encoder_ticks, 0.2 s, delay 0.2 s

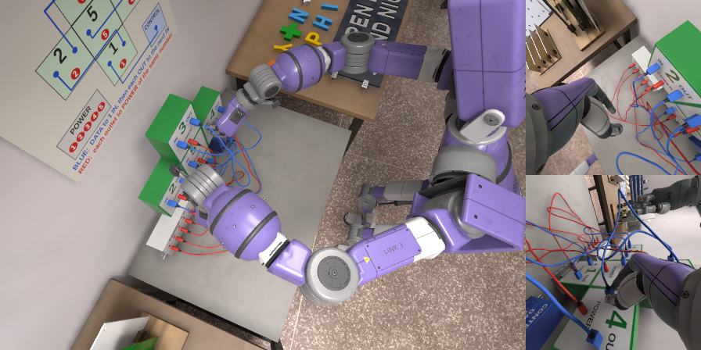R joints 99 10 -71 66 66 -44 -55, 684 93 254, 69 2 -72, -3 100 -1, 1, tips 16 35 124, 16 58 126, 7 45 63, -10 43 55. L joints 128 49 -101 71 97 -92 110, 577 306 284, -1 -58 -82, -1 -82 58, 13, tips 15 -27 124, 15 -67 125, 6 -43 74, -10 -41 66. Torso joints 442. Base. Camera 376 478 1094, 13 -33 -93, -93 -36 -1
3178,2167,1245,2802,2801,1549,1425,1,16,35,124,16,58,126,7,45,63,-10,43,55,3500,2605,896,2851,3148,1000,3303,13,15,-27,124,15,-67,125,6,-43,74,-10,-41,66,442,0,0,2048

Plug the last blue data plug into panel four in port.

3179,2142,1267,2717,2882,1562,1292,0,18,68,108,23,25,109,7,45,63,-10,43,56,3498,2599,895,2841,3149,1000,3298,12,15,-27,124,15,-66,125,6,-43,74,-10,-41,66,442,0,0,2048
